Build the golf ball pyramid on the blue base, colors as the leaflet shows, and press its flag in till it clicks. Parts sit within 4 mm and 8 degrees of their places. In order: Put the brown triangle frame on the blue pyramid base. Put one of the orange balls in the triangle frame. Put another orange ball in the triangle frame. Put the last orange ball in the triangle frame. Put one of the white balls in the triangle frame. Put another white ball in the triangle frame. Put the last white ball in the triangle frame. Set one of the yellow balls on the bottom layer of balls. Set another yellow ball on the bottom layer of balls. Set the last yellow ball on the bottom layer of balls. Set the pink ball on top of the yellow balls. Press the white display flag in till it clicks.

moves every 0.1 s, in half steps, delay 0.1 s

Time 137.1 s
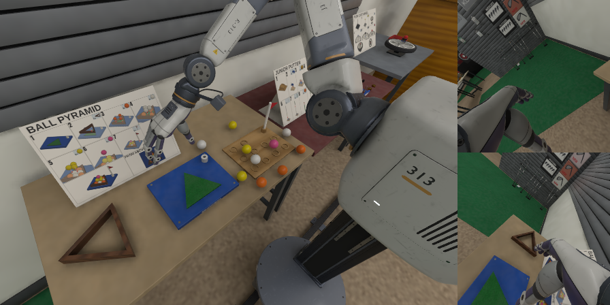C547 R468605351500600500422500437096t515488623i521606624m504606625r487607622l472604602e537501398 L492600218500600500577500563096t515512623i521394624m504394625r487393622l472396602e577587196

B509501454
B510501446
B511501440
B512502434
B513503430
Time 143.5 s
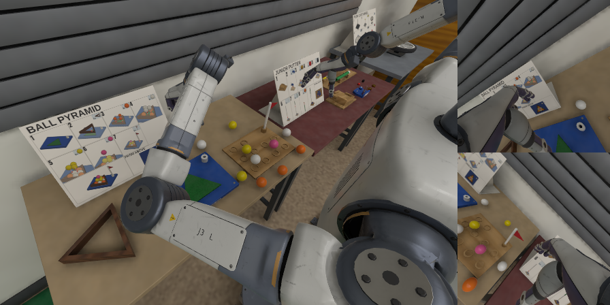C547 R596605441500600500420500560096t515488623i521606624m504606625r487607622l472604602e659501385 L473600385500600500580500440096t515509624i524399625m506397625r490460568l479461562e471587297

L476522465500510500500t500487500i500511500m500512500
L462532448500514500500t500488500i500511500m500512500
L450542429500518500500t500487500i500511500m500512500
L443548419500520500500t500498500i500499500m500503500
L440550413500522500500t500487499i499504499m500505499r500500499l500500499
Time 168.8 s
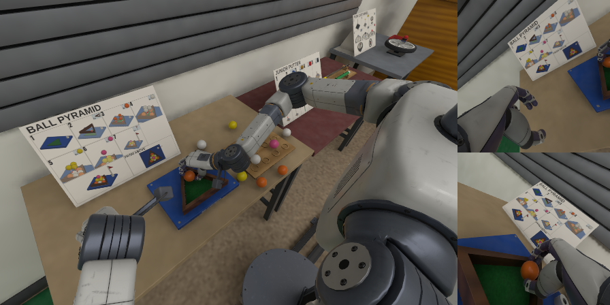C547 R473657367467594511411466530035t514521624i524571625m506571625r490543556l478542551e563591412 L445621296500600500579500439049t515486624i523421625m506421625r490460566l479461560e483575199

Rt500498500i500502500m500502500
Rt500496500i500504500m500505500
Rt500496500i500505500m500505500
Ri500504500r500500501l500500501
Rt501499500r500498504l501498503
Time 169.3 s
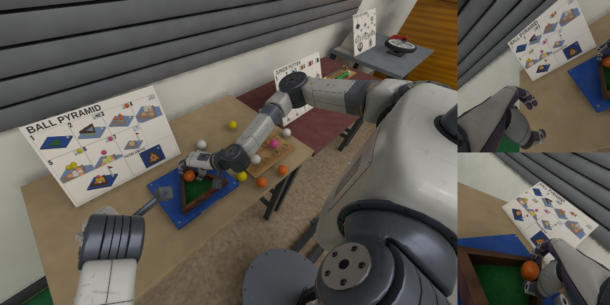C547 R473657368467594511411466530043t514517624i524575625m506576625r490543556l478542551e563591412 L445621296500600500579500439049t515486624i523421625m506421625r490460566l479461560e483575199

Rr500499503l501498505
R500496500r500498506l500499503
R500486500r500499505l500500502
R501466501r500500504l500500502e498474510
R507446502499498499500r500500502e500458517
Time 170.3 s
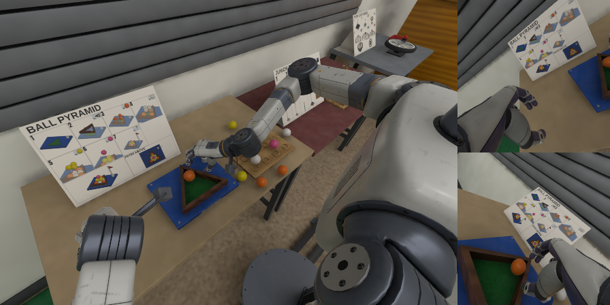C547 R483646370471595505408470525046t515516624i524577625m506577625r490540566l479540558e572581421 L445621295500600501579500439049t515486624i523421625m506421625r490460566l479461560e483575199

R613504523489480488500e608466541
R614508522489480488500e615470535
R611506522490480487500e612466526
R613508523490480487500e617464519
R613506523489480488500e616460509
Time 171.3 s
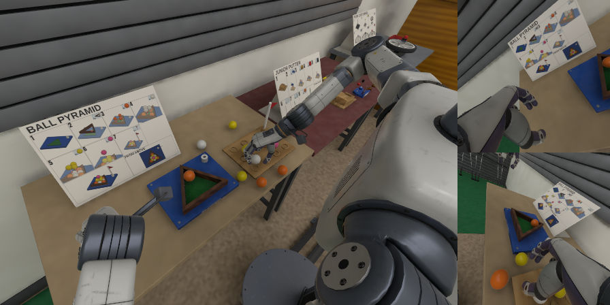C547 R539648380492598484400491496046t515516624i524577625m506577625r490540566l478540559e628565431 L445621296500600501579500439049t515486624i523421625m506421625r490460566l479461560e483575199

R596512520490482490500e590484467
R583518518492484491500e576494467
R566526515493486493500e553500475
R551534510495488491500e530508482
R530532505
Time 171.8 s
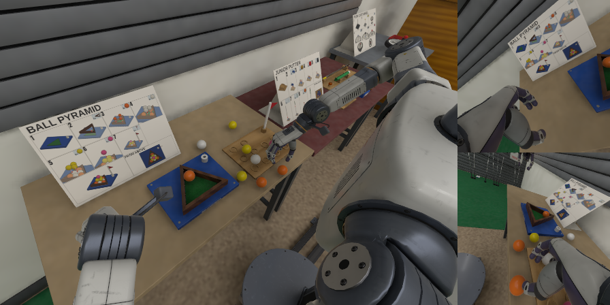C547 R561652385502597476401498484046t515516624i524577625m506577625r490540566l478540559e650562423 L445621296500600501579500439049t515486624i523421625m506421625r490460566l479461560e483575199

R511524503
R500512500
hold
R500502500
hold
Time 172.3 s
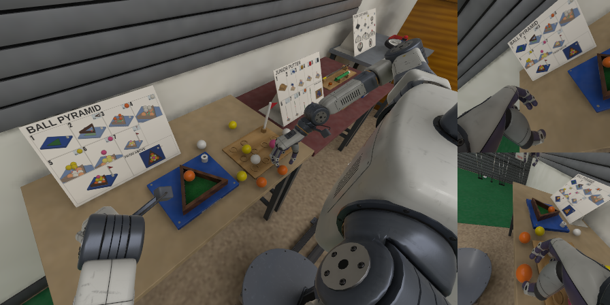C547 R565657386505597475402500480046t515516624i524577625m506577625r490540566l478540559e650564423 L445621296500600500579500439049t515486624i523421625m506421625r490460566l479461560e483575199

Rt500499500i500501500m500501500
R500504500t500498500i500502500m500502500
R501510499
R502520496e491508503
R502530493m500501500e484514507
R503530492e486516505
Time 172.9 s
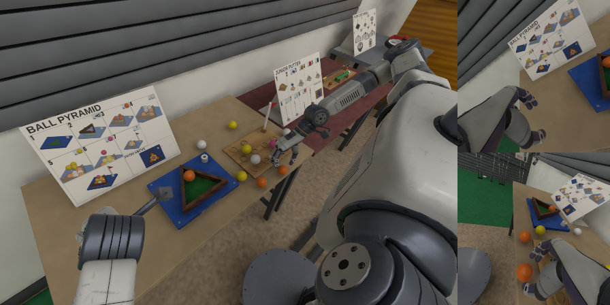C547 R565659385505597475402500481049t515514624i524579625m506579625r490540566l478540559e649564424 L445621296500600500579500439049t515486624i523421625m506421625r490460566l479461560e483575199

R500522494e490512504
R500514497
hold
hold
hold
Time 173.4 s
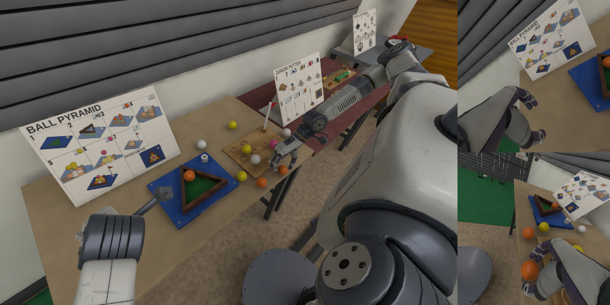C547 R566664384505597475402500480050t515514624i524579625m506579625r490540566l478540559e647567425 L445621296500600500579500439049t515486624i523421625m506421625r490460566l479461560e483575199

Rt500505500i499495500m500495500
hold
Rt500505500i500495500m500495500
Rt500505500i500495500m500495500
Rt500504500i500495500m500495500
Rt500499500i500499500m500495500
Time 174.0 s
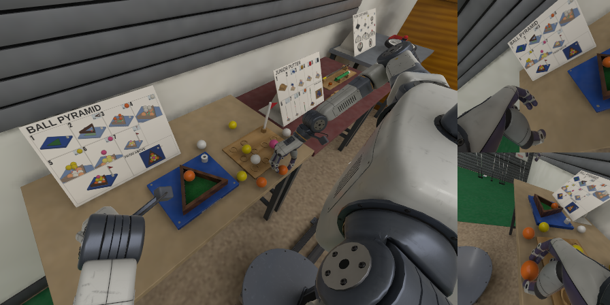C547 R566664384505597475402500480039t515519625i524573625m506573625r490540566l478540559e647567425 L445621296500600500579500439049t515486624i523421625m506421625r490460566l479461560e483575199

Rt501503500i500499500m500499500
Rt501508498i500497499m500499499r500500498l501500499
Rt501514498i499495499m500497499r500500497l501500497
Ri499494499
R500498500i499493499m500494498r500500497
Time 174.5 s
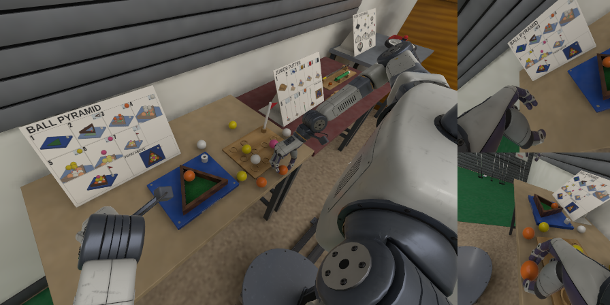C547 R566664384505597475402500480036t515521624i524572625m506572625r490540565l479540558e647567425 L445621296500600500579500439049t515486624i523421625m506421625r490460566l479461560e483575199

R500488500r500500497l501500498
R499474499l501501498
R487452495501500501500r500500497l500500498e523496487
R471438489504500502500l500500498e514498492
R440440480508500500500r500501497l500500498e474506513
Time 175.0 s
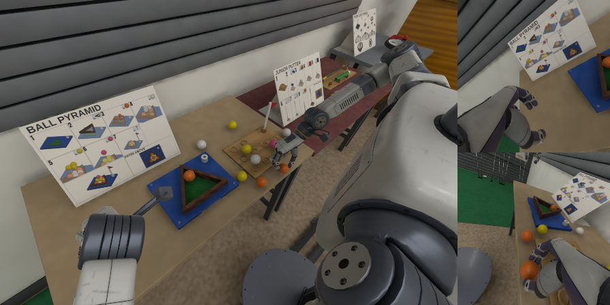C547 R565659384505597475402500481036t515521625i524571625m506571625r490540561l479540555e650566423 L445621296500600500579500439049t515486624i523421625m506421625r490460566l479461560e483575199

R410452472510500502500e425518532
R391470466510500502500e391528542
R384480464510500502500m500495499r500501498l500501499e376530540
R385488463510500502500e365530531
R386490464511500503500
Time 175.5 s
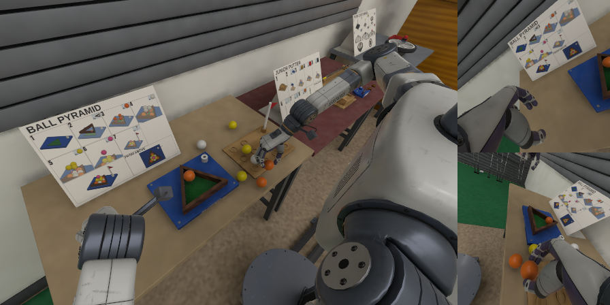C547 R544649377504598483402500480035t515521625i524571625m506571625r490541558l479540552e632570430 L445621296500600500579500439049t515486624i523421625m506421625r490460566l479461560e483575199

R385490463511500503500
R385490463511500503500r499501499l500501499
R385492463511500503500
R386494464511500503500e373514479
R389498464511500503500e379512471
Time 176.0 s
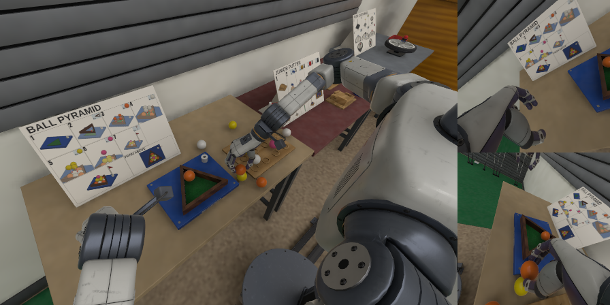C547 R516647369502600492402501480035t515521625i524571625m506571625r490542556l478542551e599577431 L445621296500600500579500439049t515486624i523421625m506421625r490460566l479461560e483575199

R396504466510500505500e391510466
R416522472508500503500
R438536481507500502500
R469546491
R490546498
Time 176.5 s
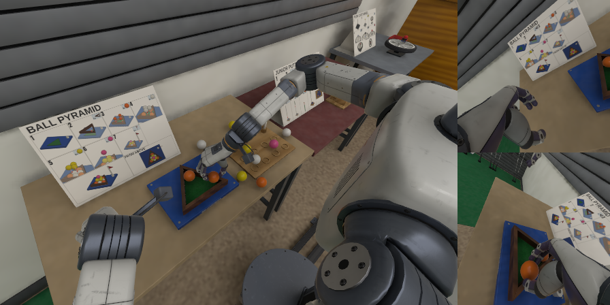C547 R493650361501600499402501480035t515521625i524571625m506571625r489542556l478542551e575580423 L445621296500600500579500439049t515486624i523421625m506421625r490460566l479461560e483575199

R501536501
R501524501t500512498r500501500
hold
R500504500
hold
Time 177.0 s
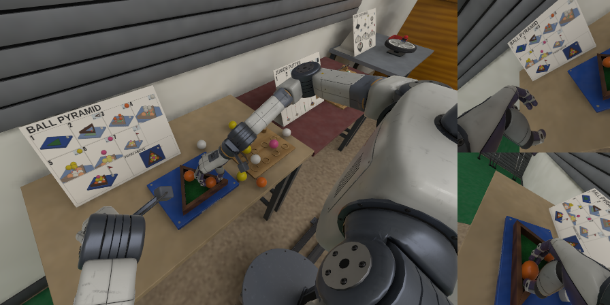C547 R492657361500600500402500480035t515521625i524571626m506571625r490543556l478542551e574585421 L445621296500600500579500439049t515486624i523421625m506421625r490460566l479461560e483575199

hold
Rt501511498
Rt500505499i500497499m500498499
Rt500499500i500501500m500501500
Rt500498500i500503500m500502500
Rt500496500i500504500m500504500
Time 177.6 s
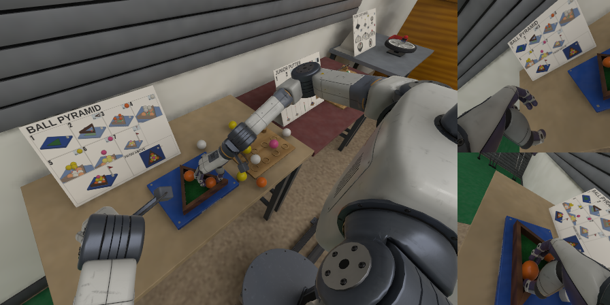C547 R492657361500600500402500480038t515520625i524573625m506573625r490543556l478542551e574585421 L445621296500600500579500439049t515486624i523421625m506421625r490460566l479461560e483575199

Rt500495500i500505500m500505500r500498502l500499502
Rt500495500i500503500r500498504
Rt500495500m500502500r500498507l501498506
Rl501499503
R503494500t500495500r500500503l501498504
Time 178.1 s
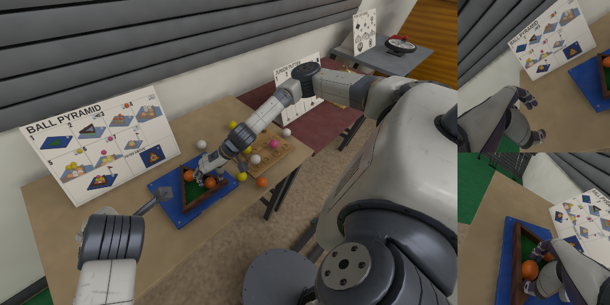C547 R492657361500600500402500480045t515518624i524577625m506578625r490541562l478540556e574585421 L445621296500600500579500439049t515486624i523421625m506421625r490460566l479461560e483575199

R503484500r500500502l501499503
R504464502r500500502
R508444500500496500500r500500502e505462514
R534444504500488500500t500501500r500500502l500500501e526454525
R572460506500478500500t500502500l500500501e557458534
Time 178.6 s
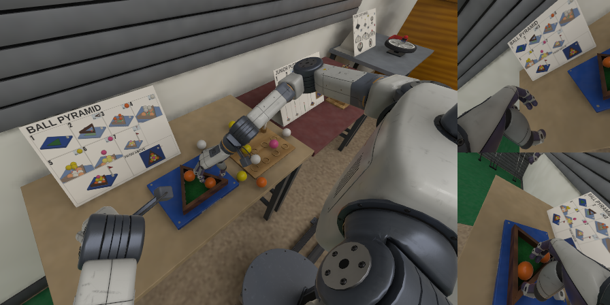C547 R493650361500600500402500478049t515513624i524577625m506578625r490541565l479539559e575582422 L445621296500600500579500439049t515486624i523421625m506421625r490460566l479461560e483575199

R604484512500470500500t500503500e587466539
R616498515500468500500t500502500e594474532
R617508516500466500500e598472528
R614512513499466499500
R613516512499466499500
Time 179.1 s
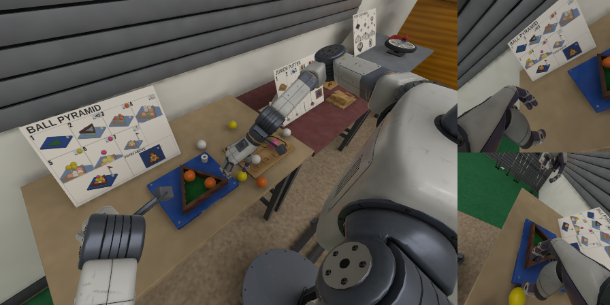C547 R518647364499600500411500455046t515516624i524577625m506578625r490541566l479539559e593574430 L445621296500600501579500439049t515486624i523421625m506421625r490460566l479461560e483575199

R607520512499468499500
R593528511500472500500
R571534508500478500500
R542536504499484499500
R518530502500492497500
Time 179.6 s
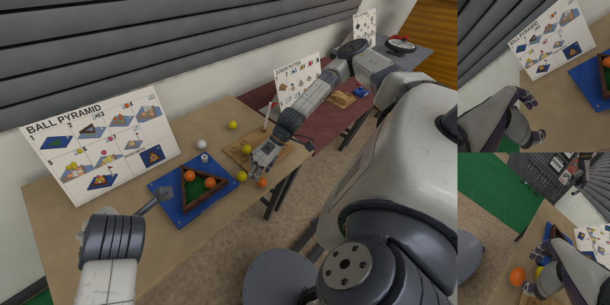C547 R541653367499600500423499436046t515516624i524577625m506578625r490541566l479539559e613569433 L445621296500600500579500439049t515486624i523421625m506421625r490460566l479461560e483575199

R504520502
hold
hold
hold
R499506501t500498500i500502500m500502500
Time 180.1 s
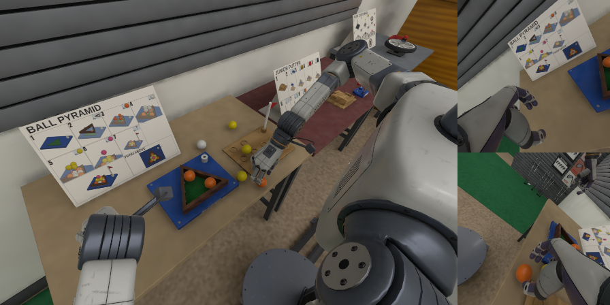C547 R542656367500600500425500434046t515516624i524577625m506578625r490541566l479539559e613570433 L445621296500600500579500439049t515486624i523421625m506421625r490460566l479461560e483575199

R499514501
R501526501
R501534501
R503530500
R500520500
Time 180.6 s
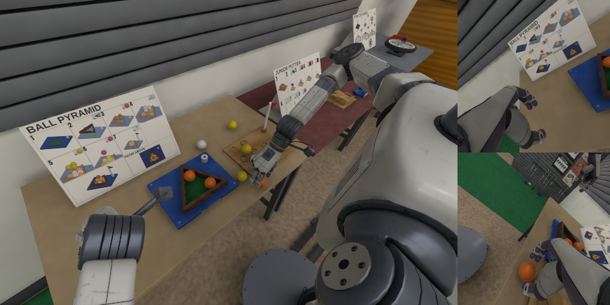C547 R542662367500600500425500434050t515514624i524579625m506580625r490541566l479539559e612573432 L445621296500600500579500439049t515486624i523421625m506421625r490460566l479461560e483575199

R500508500
R500504500
hold
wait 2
Rt500505500i500495500m500495500
hold
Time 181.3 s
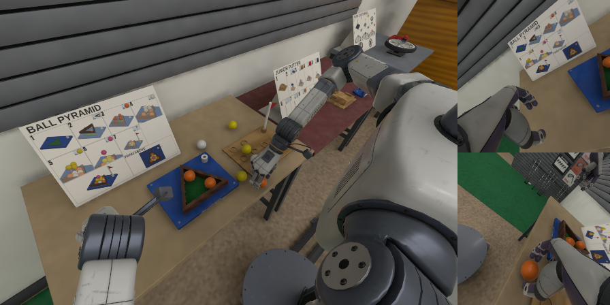C547 R542663367500600500425500434048t515515624i524578625m506579625r490541566l479539559e612574432 L445621296500600500579500439049t515486624i523421625m506421625r490460566l479461560e483575199

Rt500505500i500495500m500495500
Rt500504500i500495500m500495500
Rt500504500i500495500m500495500
Rt500504500i500495500m500495500
Rt500503499i500499499m500499499
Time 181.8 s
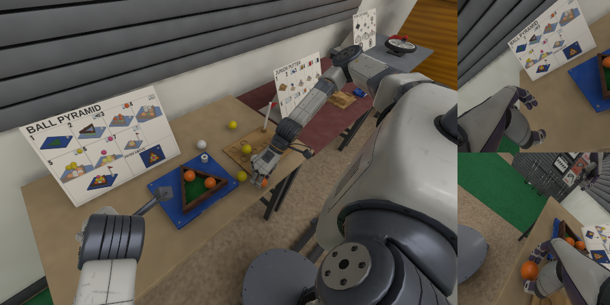C547 R542663367500600500425500434037t515519625i524571626m506572626r490541566l479539559e612574432 L445621296500600500579500439049t515486624i523421625m506421625r490460566l479461560e483575199

Rt500508499i499498499m500498499r500500498l500500499
Rt501512498i499496499m500496498r500500497l501500497
Rt501512498i499495499
R500494500t501512498i499493499m500494498r500500497l501501497
R500482500r500500497l501501497
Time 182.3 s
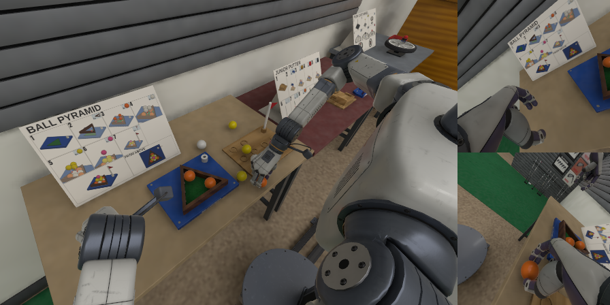C547 R542663367500600500425500434036t515521624i524572625m506572625r490541563l479539557e612574432 L445621296500600500579500439049t515486624i523421625m506421625r490460566l479461560e483575199

R489468497499500501500e493476504
R469452491496500504500m500494499r500500497l500500498
R440448483493500507500
R413454475491500511500r500501497l500500498
R395462470490500512500
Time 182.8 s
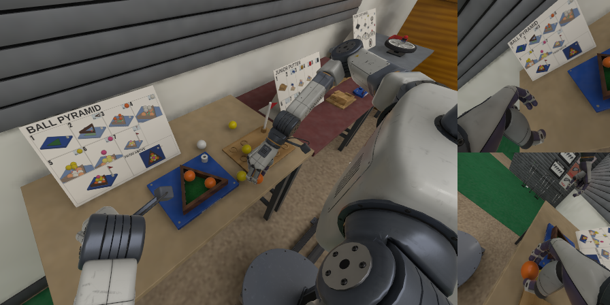C547 R532653364496600496425494434035t515521625i524571625m506572625r490541559l479540553e605569433 L445621296500600500579500439049t515486624i523421625m506421625r490460566l479461560e483575199

R388470468488500514500
R384472467488500514500r500501498l500501499
R386474467490500512500
R385474465490500512500e407496475
R386474467488500514500e412494471
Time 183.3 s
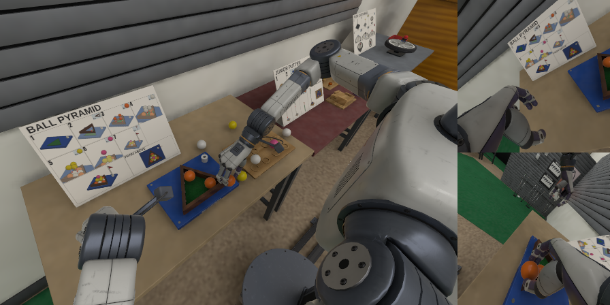C547 R504646356486598487426481435035t515521625i524571625m506572625r490542557l478541551e583570428 L445621296500600500579500439049t515486624i523421625m506421625r490460566l479461560e483575199

R388482468488500514500r500501499l500501499e412494465
R389492470491500514500e419510461
R402514474493502513500e443550463
R427542481491502511500e474584470
R461562490493502507500
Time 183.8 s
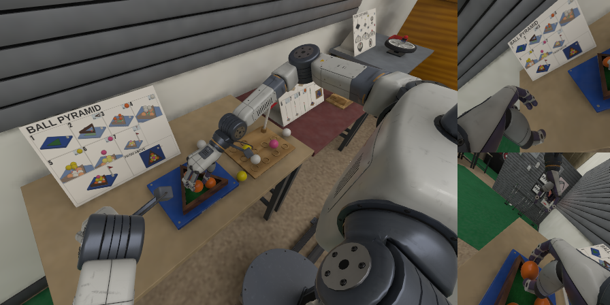C547 R480645348477595480429469437035t515521625i524571625m506572625r490543556l478542550e568572421 L445621295500600500579500439049t515486624i523421625m506421625r490460566l479461560e483575199

R484562498497500506500
R497548503
R501534501
R501518501
R500510500
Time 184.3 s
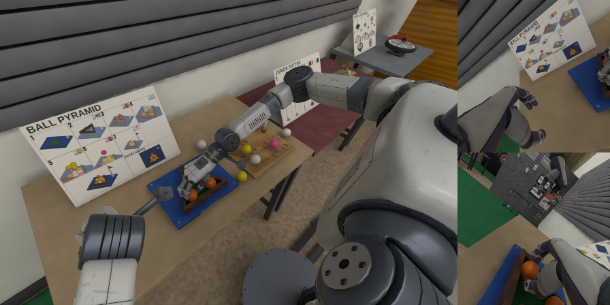C547 R477657347474594477429466438035t515521625i524571625m506572625r490543556l478542550e567587416 L445621296500600500579500439049t515486624i523421625m506421625r490460566l479461560e483575199

hold
hold
hold
Rt500506499i500497500m500497499
Rt500499500i500499500m500499500
Rt500498500i500502500m500502500
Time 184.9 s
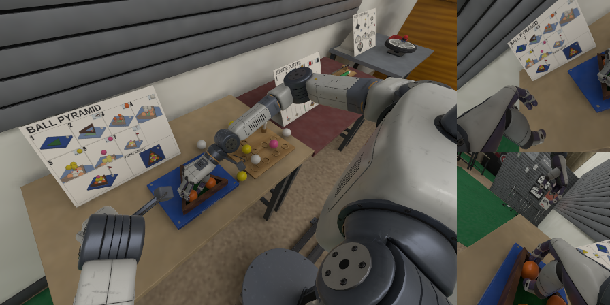C547 R477658347474594478429466438036t515521625i524571626m506572625r490543556l478542550e567588416 L445621296500600500579500439049t515486624i523421625m506421625r490460566l479461560e483575199

Rt500496500i500504500m500504500
Rt500496500i500505500m500505500
Rm500504500
Rt500499500r500499502l500499501
Ri500501500r500498506l501498505
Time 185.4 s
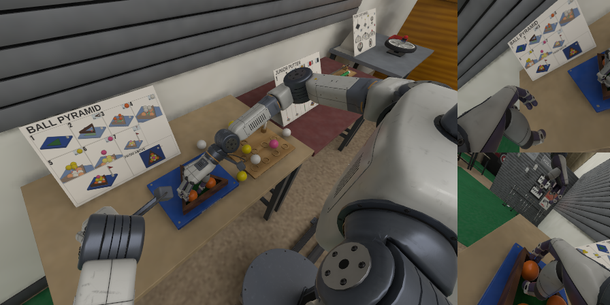C547 R477658347474594478429466438045t515516625i524576626m506577626r490543556l478542550e567588416 L445621296500600500579500439049t515486624i523421625m506421625r490460566l479461560e483575199

R500494500r500498505l500498504
R500484500r500497505l501499506
R503464503r500498503e498462513
R508442506501500499500r500499503l501500504e498442518
R529438522503500494500l500500502e516432529
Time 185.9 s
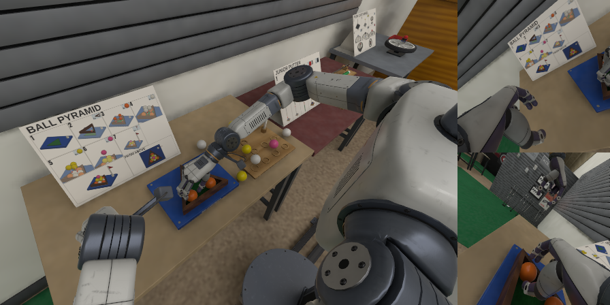C547 R477653348474594478429466438046t515516625i524577626m506578626r490539563l479539558e567582418 L445621296500600500579500439049t515486624i523421625m506421625r490460566l479461560e483575199

R560454543506500492500r500500502e546440540
R584476563509500489500r500501501e574454546
R597492571510500488500r500501501l500500501e585464544
R595498572510500488500r500501501e589474537
R595504572510500488500e592480531
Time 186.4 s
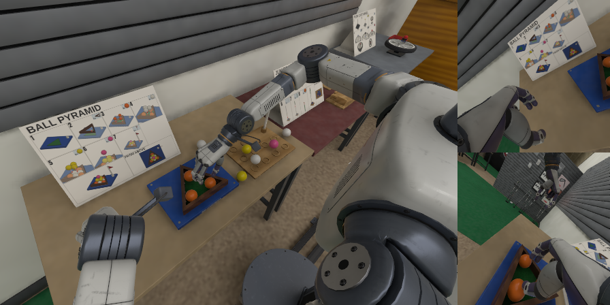C547 R494645361481597484427475436046t515516625i524577626m506578626r490540565l479539559e583571428 L445621296500600501579500439049t515486624i523421625m506421625r490460566l479461560e483575199

R596504569510498488500e595484525
R595504572510498488500e600480521
R595504572509498486500e599484514
R595506572509500486500e602486509
R594508571510500488500e599486503
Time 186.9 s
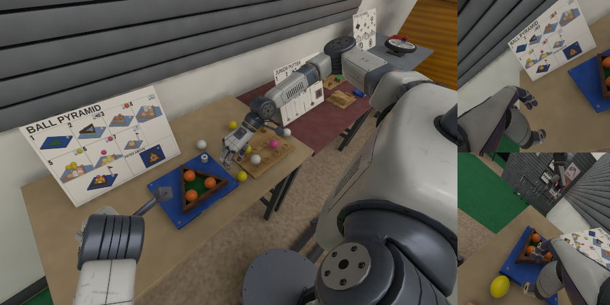C547 R515646377490599491426486434046t515516625i524577626m506578626r490540566l479539560e602567432 L445621296500600501579500439049t515486624i523421625m506421625r490460566l479461560e483575199

R590510569509500489500e593488497
R579518560509500489500
R564528547507500490500
R543534531506500492500
R519532518
